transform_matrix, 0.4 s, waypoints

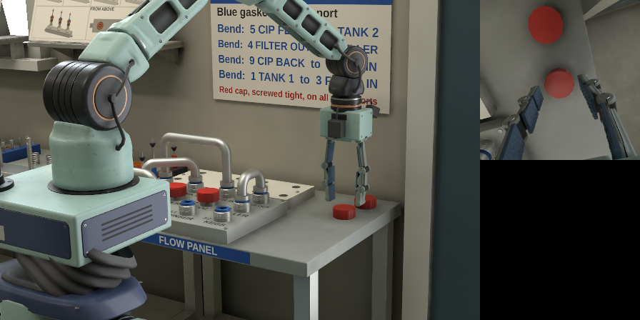R 588 -181 53, -1 0 -100, -3 -100 0, 58. Base. Camera -890 -911 527, 81 54 -24, 55 -83 -2
matrix: 1.000 -0.029 -0.007 0.588 -0.029 -1.000 0.002 -0.181 -0.007 -0.001 -1.000 0.053; gripper: 0.058
base: 0.000 0.000 0.000

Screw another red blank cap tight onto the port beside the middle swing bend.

matrix: 1.000 -0.028 -0.008 0.588 -0.028 -1.000 0.002 -0.180 -0.008 -0.002 -1.000 0.024
